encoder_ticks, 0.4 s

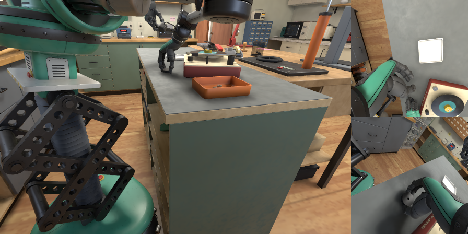R joints 93 63 -94 122 102 -51 -32, 402 -97 877, -2 1 -100, 12 99 1, 34, tips 15 22 124, 24 71 125, 7 71 125, -10 40 62, -21 39 56. L joints 130 38 -118 75 131 -80 120, 587 132 1050, 0 -82 -57, 0 -57 82, 14, tips 15 -32 125, 24 -61 125, 6 -61 125, -10 -40 66, -21 -39 60. Torso joints 213. Base. Camera -158 -677 1057, 65 60 -47, 69 -73 1
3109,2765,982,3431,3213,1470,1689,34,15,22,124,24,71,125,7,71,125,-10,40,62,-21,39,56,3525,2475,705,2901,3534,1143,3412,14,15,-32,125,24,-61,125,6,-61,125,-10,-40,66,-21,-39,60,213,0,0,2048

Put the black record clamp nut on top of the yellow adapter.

3125,2767,1001,3435,3230,1447,1697,19,17,41,120,22,61,123,6,62,122,-10,41,58,-21,39,53,3525,2475,705,2900,3534,1143,3412,14,14,-31,125,24,-61,125,6,-61,125,-10,-40,65,-21,-39,60,214,0,0,2048
